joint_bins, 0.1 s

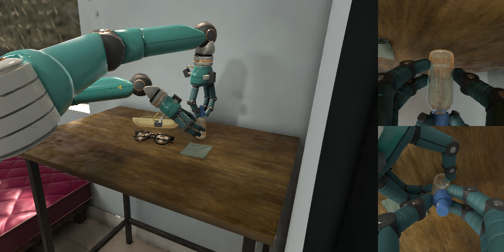R joints 138 3 104 59 85 97 164, 671 -252 89, 1 0 -100, 96 -29 1, 16, tips 0 -17 145, 12 17 147, -12 15 146. L joints 109 15 -54 55 -107 44 79, 670 -247 32, 33 -74 -59, 91 41 -1, 26, tips 0 22 145, 12 -21 146, -12 -21 147. Torso joints 274. Camera -61 -568 323, 85 41 -34, 45 -89 3

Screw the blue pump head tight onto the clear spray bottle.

128 128 128 128 128 128 128 39 128 127 128 128 130 128 128 129 128 128 128 128 128 128 128 128 23 128 128 128 128 128 128 128 128 128 128
